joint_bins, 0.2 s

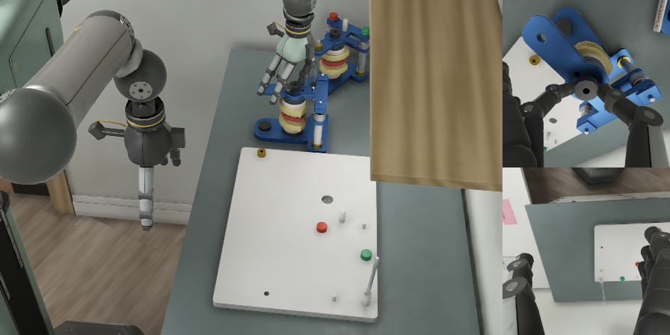R joints 131 37 -104 139 -72 29 103, 350 -134 379, 0 0 -100, 0 100 0, 126, tips 0 -75 145, 23 74 147, 0 74 147, -23 74 147. L joints 100 53 -121 76 -68 12 -23, 569 451 170, 0 -2 -100, 73 69 -1, 22, tips 0 21 144, 23 -90 139, 0 -19 146, -23 -89 140. Torso joints 897. Base. Camera 585 -939 1223, -6 72 -70, 100 9 0

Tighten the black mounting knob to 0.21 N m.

128 128 128 128 128 128 128 255 128 128 128 128 128 128 128 128 128 128 128 128 134 124 116 128 133 134 42 15 128 128 128 128 130 129 128 128 128 128 131 130 128 128 128 128
